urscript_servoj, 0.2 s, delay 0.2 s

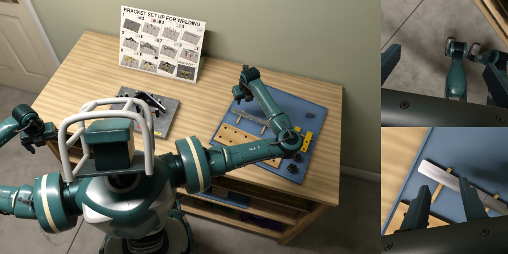R joints 83 97 -80 103 -96 83 8, 370 -552 117, 19 -11 -98, -5 -99 11, 38. L joints 102 70 -89 127 -80 97 -122, 347 269 156, 0 0 -100, 0 -100 0, 110. Torso joints 374. Base. Camera -363 -70 1200, 52 -17 -84, -29 -96 1
servoj([1.4510, 1.6977, -1.3980, 1.7973, -1.6764, 1.4427, 0.1436]) # right
rq_move(167) # right
servoj([1.7774, 1.2140, -1.5594, 2.2224, -1.3878, 1.6887, -2.1218]) # left
rq_move(0) # left
set_torso([0.374])
set_base([0.000, 0.000, 0.0000])

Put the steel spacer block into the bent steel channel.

servoj([1.5286, 1.8027, -1.4901, 1.5553, -1.6778, 1.3603, 0.0891]) # right
